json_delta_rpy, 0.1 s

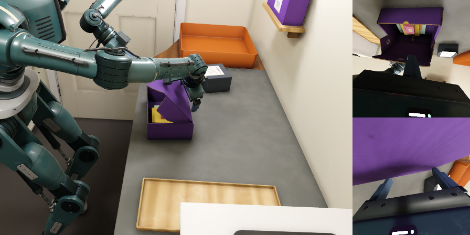R 577 15 92, 0 51 -86, -38 80 47, 106. L 391 29 202, 75 -19 -63, 24 97 0, 0. Base. Camera 474 -954 738, 5 79 -61, 100 -2 7

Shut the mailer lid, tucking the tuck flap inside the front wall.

{"left": {"position": {"x": 9.2, "y": -5.1, "z": 9.0}, "rotation": {"roll": 0.4, "pitch": 2.3, "yaw": 1.6}}}
